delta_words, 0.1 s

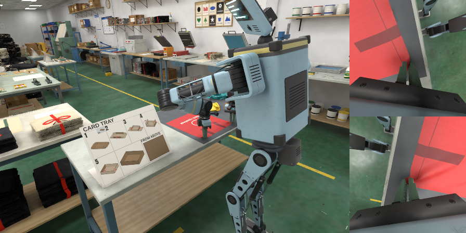R 381 651 1382, 0 100 1, -94 -1 34, 7. L 159 652 1188, 1 100 0, 18 0 -98, 7. Base. Camera 1474, -2 40 92, 100 5 0

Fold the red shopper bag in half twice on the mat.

R near 1 tipaway 0 open 9 L up 1 tipaway 0 open 9 B500500500
